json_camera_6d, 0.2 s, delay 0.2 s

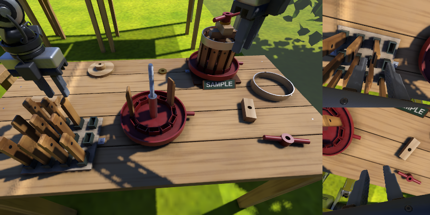R 194 -149 367, -1 66 76, 83 -42 37, 25. L -291 -43 429, 0 65 76, 100 -4 4, 32. Base. Head -3 49. Camera 467, 0 -65 -76
{"right": {"position": [0.194, -0.149, 0.367], "rotation": [-0.558, -0.629, 0.541, 0.830, -0.417, 0.371], "gripper": 0.025}, "left": {"position": [-0.291, -0.043, 0.429], "rotation": [-0.059, -0.755, 0.654, 0.998, -0.044, 0.040], "gripper": 0.032}, "base": [0.000, 0.000, 0.000], "head": [-0.060, 0.857]}

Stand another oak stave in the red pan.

{"right": {"position": [0.194, -0.149, 0.367], "rotation": [-0.558, -0.629, 0.541, 0.830, -0.417, 0.371], "gripper": 0.025}, "left": {"position": [-0.291, -0.011, 0.463], "rotation": [-0.067, -0.753, 0.654, 0.998, -0.050, 0.045], "gripper": 0.032}, "base": [0.000, 0.000, 0.000], "head": [-0.062, 0.856]}
